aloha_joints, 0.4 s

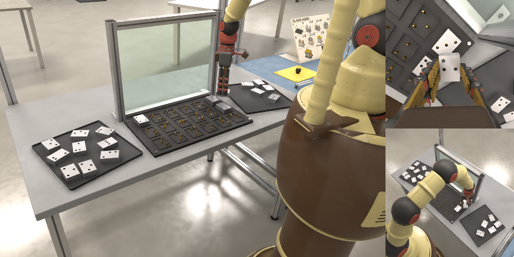R joints -15 33 32 86 -1 28 -44, 595 153 88, 1 -1 -100, 87 -50 1, 41. Torso joints 358. Base. Camera -526 680 648, 80 -28 -54, -31 -95 4
[-0.267, 0.580, 0.562, 1.501, -0.019, 0.488, -0.768, 0.31, 0.358, 0.000, 0.000, 0.000]

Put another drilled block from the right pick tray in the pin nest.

[-0.451, 0.581, 0.563, 1.494, -0.006, 0.494, -0.246, 0.24, 0.359, 0.000, 0.000, 0.000]
